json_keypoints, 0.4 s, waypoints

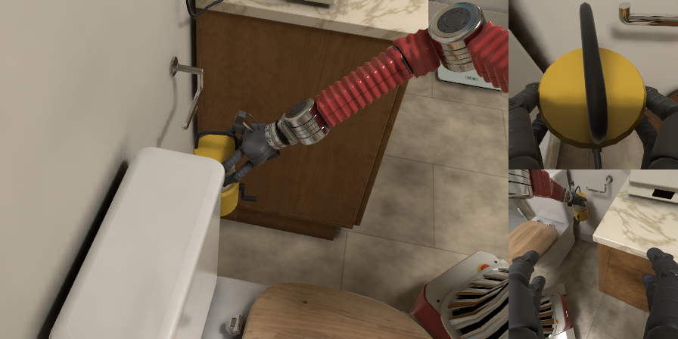R 513 -96 972, 25 77 -58, 94 -33 -3, 126, tips 18 -74 147, 18 74 147, -18 74 147, -18 -74 147. L 630 569 658, 50 58 -65, 74 -67 -3, 83, tips 18 51 146, 18 -48 146, -18 -45 147, -18 43 146. Camera -103 1032 1609, 53 -41 -75, -55 -83 6
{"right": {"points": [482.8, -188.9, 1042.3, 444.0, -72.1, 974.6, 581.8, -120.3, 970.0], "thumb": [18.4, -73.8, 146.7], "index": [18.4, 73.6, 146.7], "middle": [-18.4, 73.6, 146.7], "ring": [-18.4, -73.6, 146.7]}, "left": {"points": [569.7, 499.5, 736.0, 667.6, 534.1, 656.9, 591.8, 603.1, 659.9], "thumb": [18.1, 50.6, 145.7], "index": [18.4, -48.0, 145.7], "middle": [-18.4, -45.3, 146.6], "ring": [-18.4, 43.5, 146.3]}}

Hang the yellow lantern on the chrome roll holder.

{"right": {"points": [481.4, -189.4, 1042.4, 442.8, -72.5, 974.7, 580.7, -120.5, 970.8]}, "left": {"points": [621.8, 537.1, 733.4, 714.4, 576.5, 654.8, 649.8, 635.8, 657.3], "thumb": [18.4, 22.8, 143.2], "index": [17.4, -7.8, 139.6], "middle": [-19.4, -4.3, 135.6], "ring": [-19.4, 4.6, 136.4]}}
